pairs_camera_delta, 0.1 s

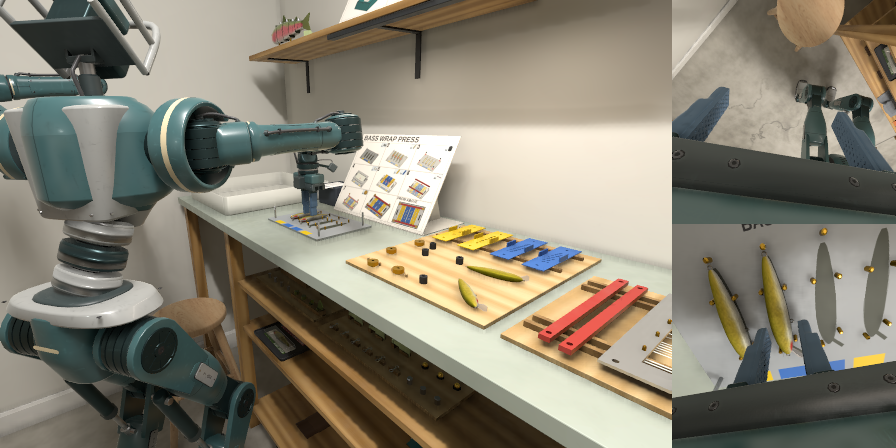R -84 -43 1192, 3 96 27, 61 20 -77, 30. L -735 -224 1197, 3 96 28, 96 5 -29, 110. Base. Camera 327, -3 -96 -28

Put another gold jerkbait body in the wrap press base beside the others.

R: position x=+26 y=-17 z=-36 rotation rx=-0.3 ry=-9.0 rz=-2.6 grip=+10 | L: position x=+0 y=+0 z=+0 | base forward=+0 left=+0 turn_left=+0.0
